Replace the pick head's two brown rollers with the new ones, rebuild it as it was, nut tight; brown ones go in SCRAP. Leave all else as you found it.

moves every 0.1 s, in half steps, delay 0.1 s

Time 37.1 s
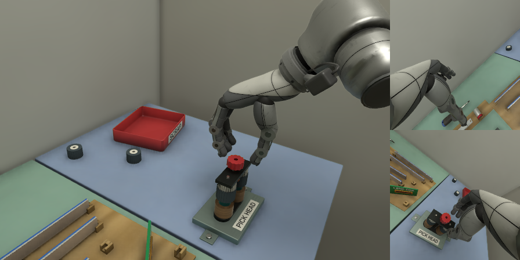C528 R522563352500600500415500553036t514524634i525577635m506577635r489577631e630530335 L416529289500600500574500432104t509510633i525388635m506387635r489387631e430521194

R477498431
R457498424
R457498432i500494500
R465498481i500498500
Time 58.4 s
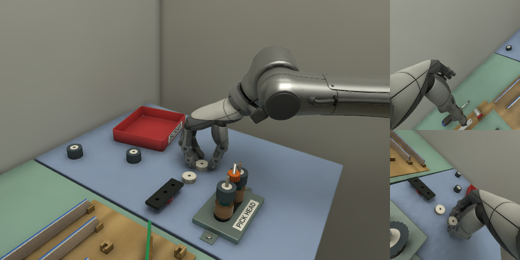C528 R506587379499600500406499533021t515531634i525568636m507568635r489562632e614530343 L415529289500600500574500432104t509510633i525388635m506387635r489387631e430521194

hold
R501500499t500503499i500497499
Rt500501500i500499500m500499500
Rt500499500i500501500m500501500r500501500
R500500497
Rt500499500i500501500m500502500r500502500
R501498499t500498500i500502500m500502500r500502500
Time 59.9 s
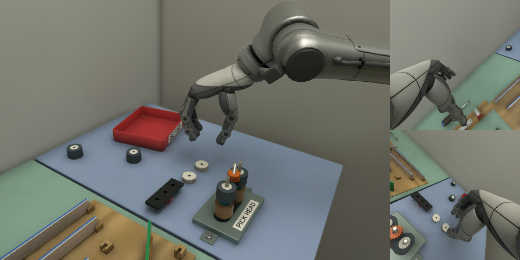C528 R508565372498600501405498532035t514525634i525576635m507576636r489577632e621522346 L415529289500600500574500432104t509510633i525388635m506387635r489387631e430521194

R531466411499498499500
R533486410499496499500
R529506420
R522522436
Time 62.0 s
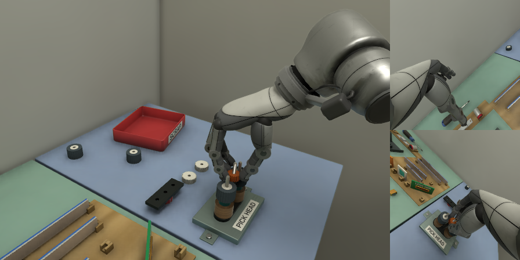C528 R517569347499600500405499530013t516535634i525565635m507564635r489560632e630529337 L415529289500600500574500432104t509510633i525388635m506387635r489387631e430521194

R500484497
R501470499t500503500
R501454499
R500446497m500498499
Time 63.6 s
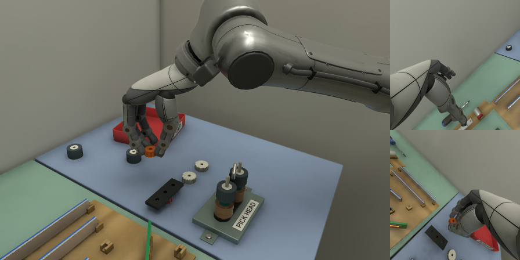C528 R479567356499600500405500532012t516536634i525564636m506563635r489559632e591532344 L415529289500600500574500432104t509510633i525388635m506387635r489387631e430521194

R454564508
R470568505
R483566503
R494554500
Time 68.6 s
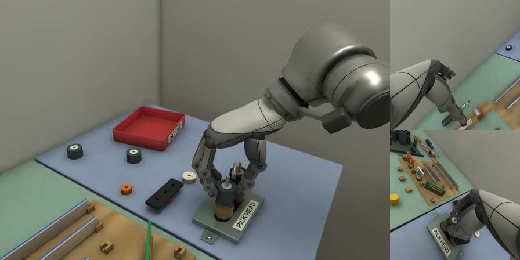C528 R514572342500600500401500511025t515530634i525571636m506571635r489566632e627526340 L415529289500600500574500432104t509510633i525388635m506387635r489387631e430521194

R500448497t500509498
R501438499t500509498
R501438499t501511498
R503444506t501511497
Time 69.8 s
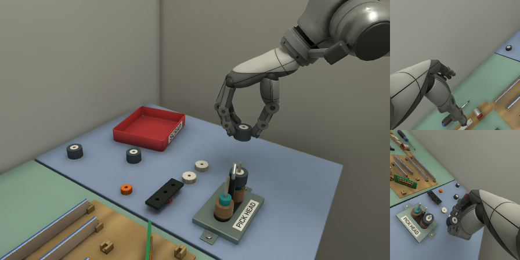C528 R524564370500600499404500529024t515530634i525571635m506571635r489566632e635513345 L415529289500600500574500432104t509510633i525388635m506387635r489387631e430521194

R512586534500508500500t500510497
R508584518503504500500t500510497
R504572504503502500500t500510498
R501552499t500510498
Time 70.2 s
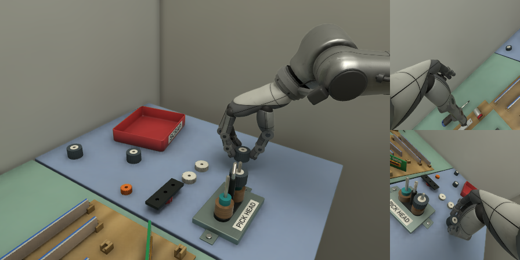C528 R526581376500600499406500533024t515531634i525571635m506571635r489566632e633521341 L415529289500600500574500432104t509510633i525388635m506387635r489387631e430521194

R501534496t500510498
R500516494t500510498
R500504497t500510497
Rt500511497
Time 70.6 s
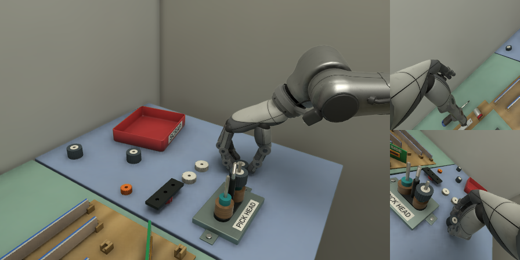C528 R526586376500600500406500533024t515530634i525571635m506571635r489566632e632524339 L415529289500600500574500432104t509510633i525388635m506387635r489387631e430521194

R500498497t500511497
Rt500510498
Rt500510498
Rt500510498
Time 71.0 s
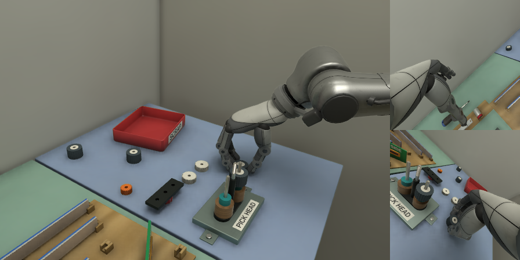C528 R526586376500600500406500533024t515530634i525571635m506571635r489566632e632524339 L415529289500600500574500432104t509510633i525388635m506387635r489387631e430521194

Rt500510498
Rt500510497
Rt500511497
Rt500511497
Rt500510498
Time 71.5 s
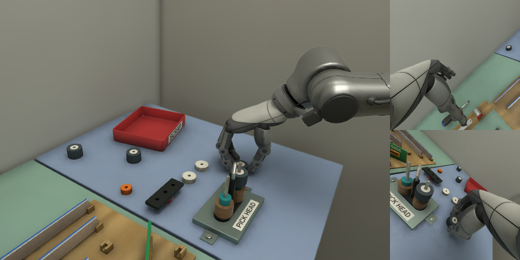C528 R526586376500600500406500533024t515531634i525571635m506571635r489566632e632524339 L415529289500600500574500432104t509510633i525388635m506387635r489387631e430521194

Rt500508498i499495499m500498499
R500498497t500503500i500498500m500499500
R500500497t500499500i500501500m500501500
Rr500501500
Ri500501500m500501500r500502500
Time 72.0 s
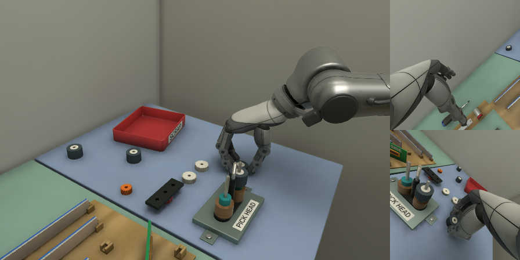C528 R526586376500600500406500533027t515529634i526572635m506572635r489566632e632524339 L415529289500600500574500432104t509510633i525388635m506387635r489387631e430521194

Rt500499500i500501500m500501500
R500496497t500497500i500503500m500503500r500504500
R500486497t499494500i500506500m500506500r500507500
R500468497t499495500i500505500r500510500
R501442496r500508500
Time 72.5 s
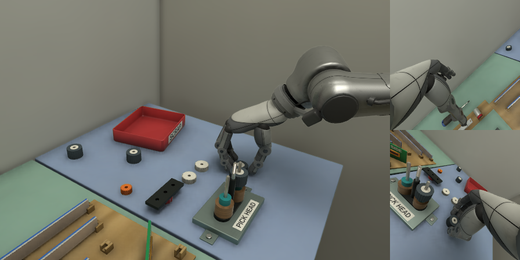C528 R526584376500600500406500533036t514525634i526577635m506576635r489572632e633523340 L415529289500600500574500432104t509510633i525388635m506387635r489387631e430521194

R500418492500502500500i499500500
R497406480500506500500
R493406466500508500500
R489426448500512500500
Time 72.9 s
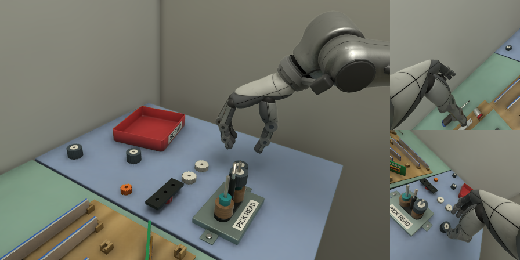C528 R525567373500600500407500536039t514523634i525578635m506578635r489579632e635515343 L415529289500600500574500432104t509510633i525388635m506387635r489387631e430521194

R482450431499518499500
R481478421499520499500
R481500421500520500500
R484526438500514500500
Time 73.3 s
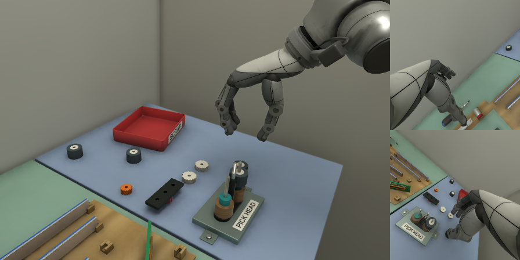C528 R522559359500600500412500547039t514523634i525578635m506578635r489579632e631523340 L415529289500600500574500432104t509510633i525388635m506387635r489387631e430521194

R492544462500508500500
R497556483500504500500
R501556493
R501540499
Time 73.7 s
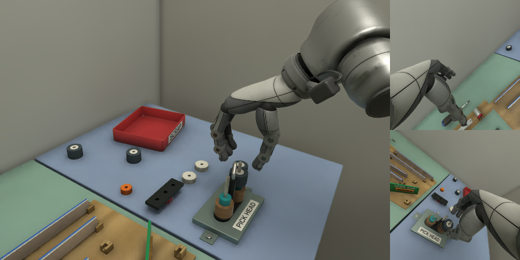C528 R520569352500600500415500553039t514523634i525578635m506578635r489579632e629532334 L415529289500600500574500432104t509510633i525388635m506387635r489387631e430521194

R501524499
R500510497
hold
hold
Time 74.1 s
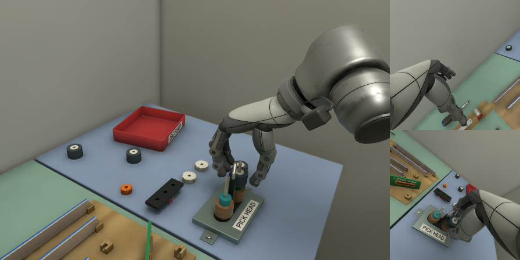C528 R520574352500600500415500553039t514523634i525578635m506578635r489579632e630533333 L415529289500600500574500432104t509510633i525388635m506387635r489387631e430521194

R501498499
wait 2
R501498499
hold
R501498499
hold
R501498499
hold
Rt501504500i500497500m500496500r500496500
Rt501508500i500493500m500493500r500494500
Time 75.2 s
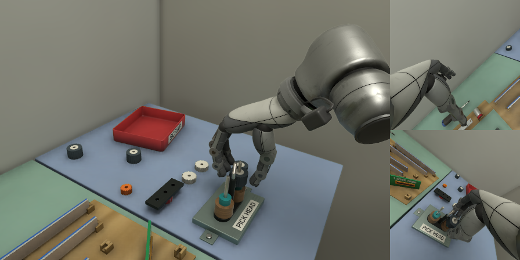C528 R520574352500600500415500553038t514524634i525577635m506578635r489578632e630533333 L415529289500600500574500432104t509510633i525388635m506387635r489387631e430521194

Ri500490500m500490500r500494500
Ri500495500m500495500r500494500
Rt500500499i500499500r500494500
Rt500506498i500499499m500500499r500494500
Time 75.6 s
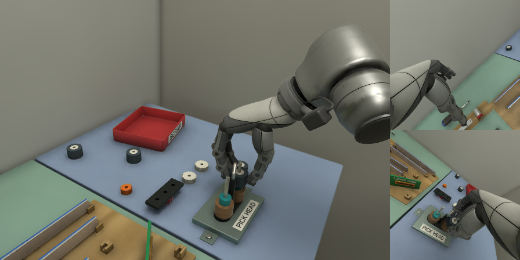C528 R520574352500600500415500553027t515528634i525571636m506571636r489570632e630533333 L415529289500600500574500432104t509510633i525388635m506387635r489387631e430521194

Rt501510498i500496499m500499499
Rt501512497i499494498m500498498
R501494499t501511498m500497499
R501484499t501511498i499493498m500496499
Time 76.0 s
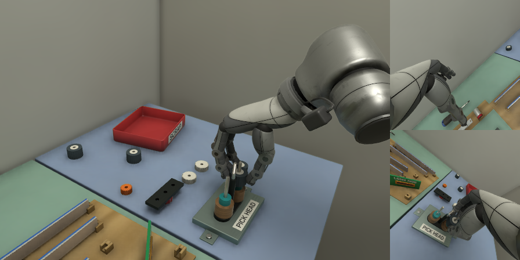C528 R520573352500600500415500553025t515530634i525571635m506571635r489566632e630533333 L415529289500600500574500432104t509510633i525388635m506387635r489387631e430521194

R500468497t501510497
R500450497t501510497
R500440497t501511498
R501440499t501511498
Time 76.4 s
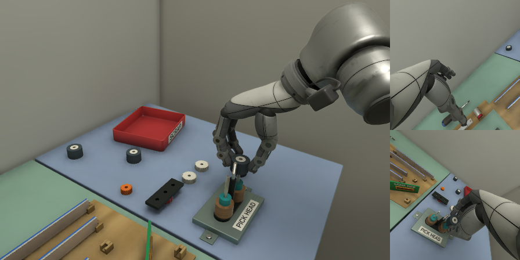C528 R520564352500600500415500553025t515530634i525571635m506571635r489566632e629529336 L415529289500600500574500432104t509510633i525388635m506387635r489387631e430521194

R499446507500498500500t500511498
R495458523499496499500t500511498
R489472547500492500500t500510498
R482492574500486500500t500511497
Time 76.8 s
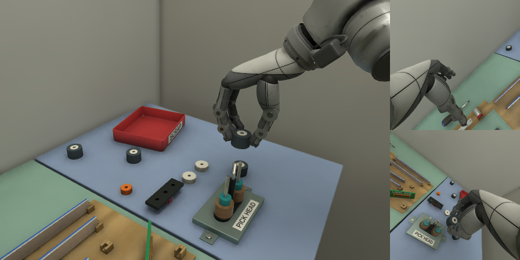C528 R519555358500600500413500550025t515530634i525571635m506571635r489566632e628523342 L415529289500600500574500432104t509510633i525388635m506387635r489387631e430521194

R480508591500484500500t500511497
R480522597500484500500t500511497
R482540590501484501500t500510497
R484558578501486501500t500510498
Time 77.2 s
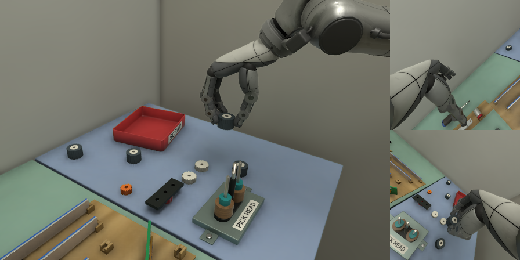C528 R514560378500600499408501539024t515530634i525571635m506571635r489566632e623517348 L415529289500600500574500432104t509510633i525388635m506387635r489387631e430521194

R488572560501490501500t500510498
R491584541501492501500t500511498
R496584524t500511497
R497572509t500511497
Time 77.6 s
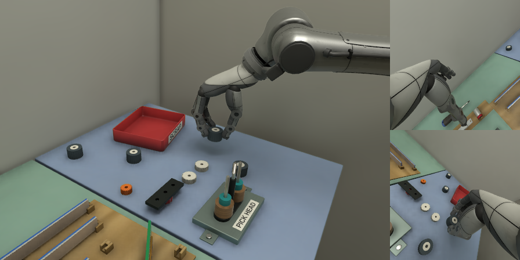C528 R512577388500600499406501533025t515530634i525571635m506571635r489566632e617521348 L415529289500600500574500432104t509510633i525388635m506387635r489387631e430521194

R500552500t500511497
R503534497t500510497
R501518496t500510497
Rt500510498
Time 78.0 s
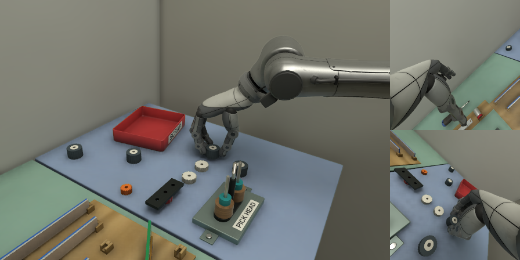C528 R512586389500600499406500533025t515530634i525571635m506571635r489566632e616525345 L415529289500600500574500432104t509510633i525388635m506387635r489387631e430521194

Rt500511498
Rt500511498
Rt500511497
Rt500511497
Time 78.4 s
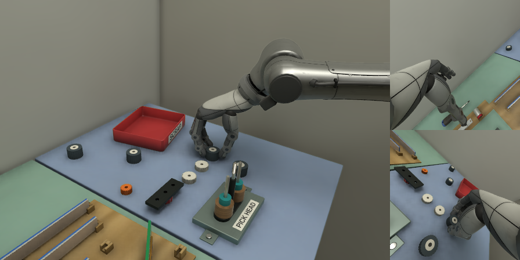C528 R512586389500600500406500533025t515530634i525571635m506571635r489566632e616525345 L415529289500600500574500432104t509510633i525388635m506387635r489387631e430521194

Rt500508498i499495499m500498499
R500500497t500503500i500498500m500499500
Rt500499500i500501500m500501500
R500500497r500501500
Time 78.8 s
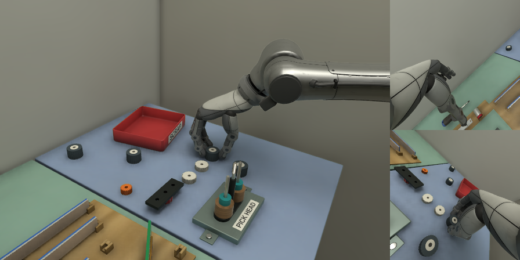C528 R512586389500600500406500533027t515529634i525572636m506572636r489566632e616526345 L415529289500600500574500432104t509510633i525388635m506387635r489387631e430521194

Rt500499500i500501500m500501500r500502500
Rt500499500i500501500m500501500
R501496499t500497500i500503500m500503500r500504500
R501482499t499495500i500506500m500506500r500507500
R501464496i500505500m500505500r500510500
R501440484501498501500i500502500
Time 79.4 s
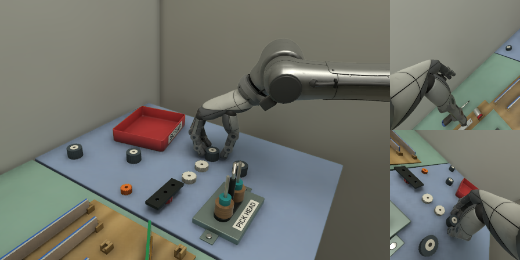C528 R512584389500600500406500533036t514525634i525577635m506576635r489572632e617524346 L415529289500600500574500432104t509510633i525388635m506387635r489387631e430521194

R500422467500494500500
R502420442500492500500
R505426419499490501500
R506442404499486501500
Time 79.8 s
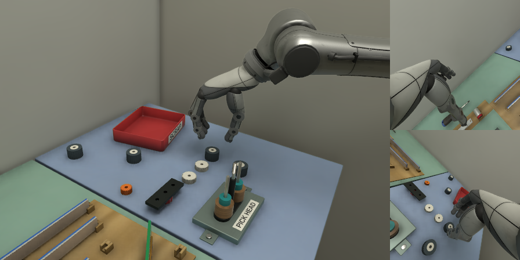C528 R512569380499600501404499529038t514523634i525578635m506578635r489578632e623519348 L415529289500600500574500432104t509510633i525388635m506387635r489387631e430521194

R505454395500484500500
R505466389499484499500
R504476391499484499500
R504492399497486500500
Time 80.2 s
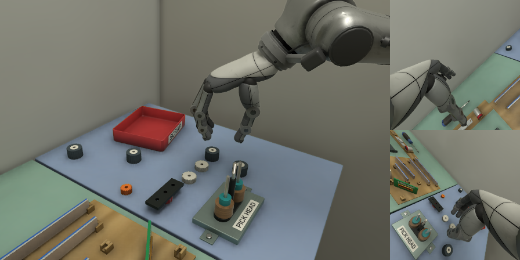C528 R513560358499600501402499518038t514523634i525577635m506578635r489578632e627518346 L415529289500600500574500432104t509510633i525388635m506387635r489387631e430521194

R503508415497488500500
R501536443500492500500
R502558469500496500500
R501568487
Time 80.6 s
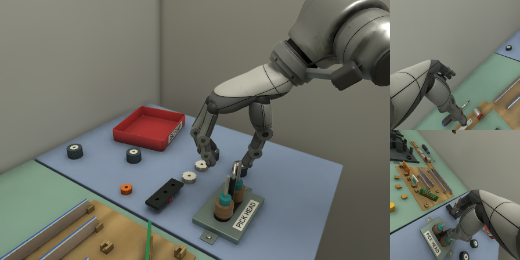C528 R514564343499600501401499511038t514523634i525577635m506578635r489578632e627525341 L415529289500600500574500432104t509510633i525388635m506387635r489387631e430521194

R501564496499498501500
R501548499
R501528499
R500512497
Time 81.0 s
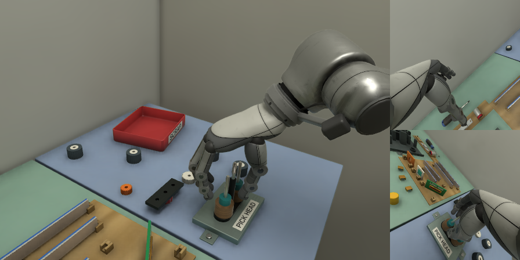C528 R514577342498600500401498510038t514523634i525577635m506578635r489578632e628529337 L415529289500600500574500432104t509510633i525388635m506387635r489387631e430521194

hold
hold
hold
Rt501506500i500496500m500496500r500495500
Rt501509500i500493500m500493500r500492500
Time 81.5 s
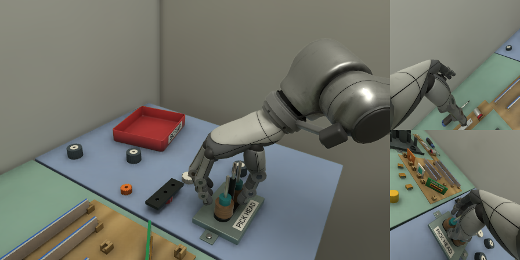C528 R514578342498600500401498510037t514524634i525577635m506577635r489577632e628530337 L415529289500600500574500432104t509510633i525388635m506387635r489387631e430521194

Rt502512500i500490500m500490500r500489500
Rt502511500i500489500m500489500r500489499
Rt500501500i500497500m500498500r500495499
R501498499t500504498i500498499m500499499r500496500
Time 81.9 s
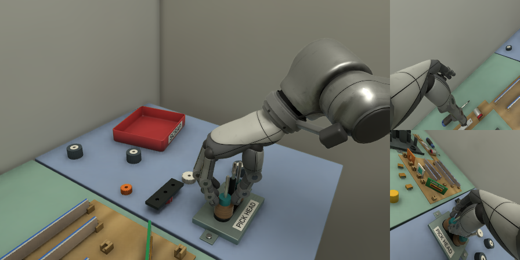C528 R514578342498600500401498510015t516535635i525565636m506567636r489565631e628529337 L415529289500600500574500432104t509510633i525388635m506387635r489387631e430521194

Rt500504498
Rt501507498i500497499m500497499r500496500
Rt500505499
hold
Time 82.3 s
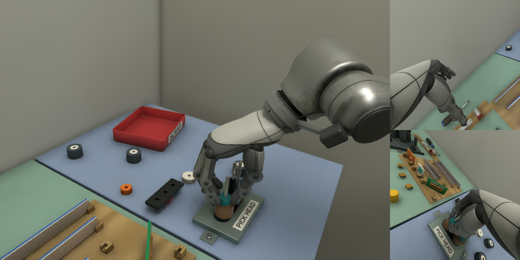C528 R514578342498600500401498510014t516536634i525565635m506567635r489562631e628529337 L415529289500600500574500432104t509510633i525388635m506387635r489387631e430521194

R500490497t500505499
R500478497t500505499
R500458497t500504499
R500440497t500505499
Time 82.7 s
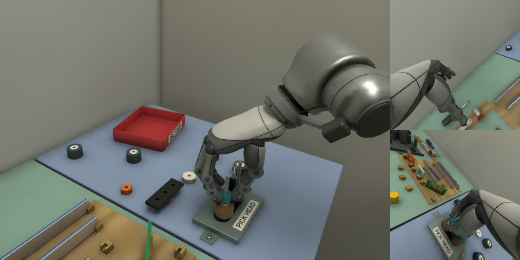C528 R514573342498600500401498510013t516536634i525565635m506565635r489561631e628528339 L415529289500600500574500432104t509510633i525388635m506387635r489387631e430521194

R500428497t500505499
R499426499t500505499
R499434507500502500500t500505499
R498450523t500503499i499498500
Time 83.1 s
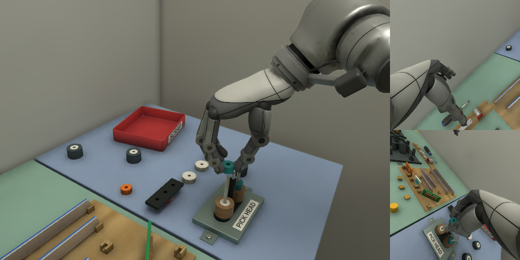C528 R514559343498600500401498511012t516537634i525565635m506566635r489561631e627521344 L415529289500600500574500432104t509510633i525388635m506387635r489387631e430521194

R497470547500506500500
R495492572500510500500t500502499
R493508587500510500500
R491516591500510500500
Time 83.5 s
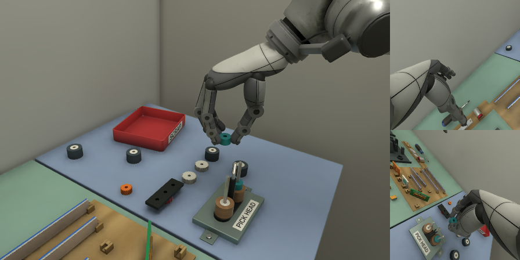C528 R512556357498600500401498516013t516536634i525565635m506566635r489561631e626516348 L415529289500600500574500432104t509510633i525388635m506387635r489387631e430521194

R491522588500510500500
R493526587501512501500
R491528585503512500500t500504499
R491532582503510500500
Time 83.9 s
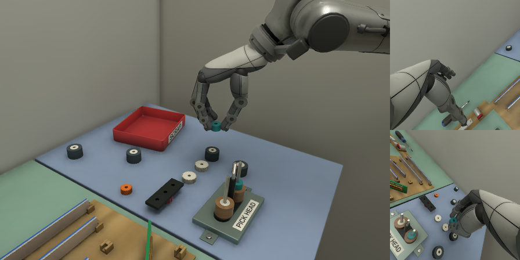C528 R510562377498600500403498524013t516536634i525565635m506566635r489561631e621515350 L415529289500600500574500432104t509510633i525388635m506387635r489387631e430521194

R494538579503510500500
R494544574501508501500
R494550565501508501500
R496558554503508500500
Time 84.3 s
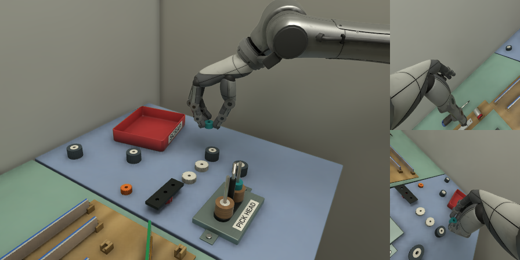C528 R509572394498600499405498530013t516537634i525565635m506566635r489561631e614518351 L415529289500600500574500432104t509510633i525388635m506387635r489387631e430521194

R495560537
R498560520503502500500t499503500i500497499
R500550506t499503500
R501534499t499503499
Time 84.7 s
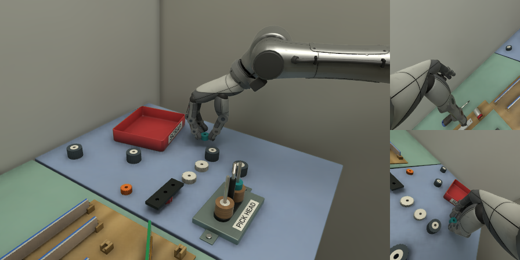C528 R508584400498600500405498532013t516536634i525565635m506566635r489561631e609522349 L415529289500600500574500432104t509510633i525388635m506387635r489387631e430521194

R503518497t499503499r500499500
R501506496t499503499
hold
Rt499503499
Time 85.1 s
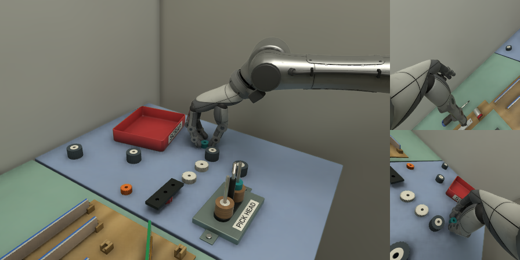C528 R508587400498600501405498533013t516536634i525565635m506566635r489560631e609524349 L415529289500600500574500432104t509510633i525388635m506387635r489387631e430521194

Rt499503499
Rt499504499
Rt499503499
R500496497t499503499
Rt499503499
Rt499503499
Rt499503499
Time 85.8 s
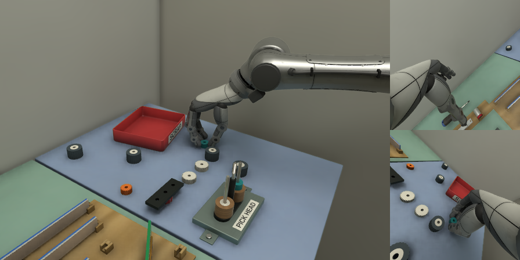C528 R508587400498600501405498533013t516536634i525565635m506566635r489560631e609524349 L415529289500600500574500432104t509510633i525388635m506387635r489387631e430521194

Rt499503499
Rt499503499i500498499
R500500497t500501500i500499500
Rt500499500i500501500m500501500
R500500497r500501500
